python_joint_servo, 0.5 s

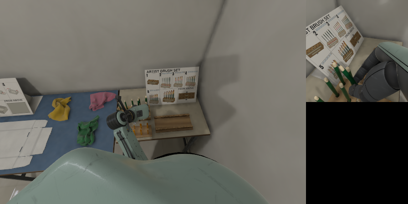R joints -72 1 123 -42 -98 110, 370 397 997, 33 56 -76, 78 -62 -12, 0, tips 19 45 148, 22 67 150, 8 54 76, -13 52 67. Torso joints 707. Base. Head 40 54. Camera 86 46 1677, 45 37 -81, 64 -77 0
arm.servo_j([-1.256, 0.020, 2.142, -0.742, -1.703, 1.926])
arm.gripper.move(0.000)
arm.move_thumb(0.019, 0.045, 0.148)
arm.move_index(0.022, 0.067, 0.150)
arm.move_middle(0.008, 0.054, 0.076)
arm.move_ring(-0.013, 0.052, 0.067)
torso.move(0.707)
base.move(0.000, 0.000, 0.000)
head.move(0.692, 0.951)

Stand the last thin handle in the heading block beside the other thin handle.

arm.servo_j([-1.482, 0.049, 1.811, -1.075, -1.460, 2.466])
arm.move_thumb(0.021, 0.053, 0.146)
arm.move_index(0.023, 0.059, 0.147)
arm.move_middle(0.008, 0.054, 0.077)
arm.move_ring(-0.013, 0.052, 0.068)
head.move(0.690, 0.951)
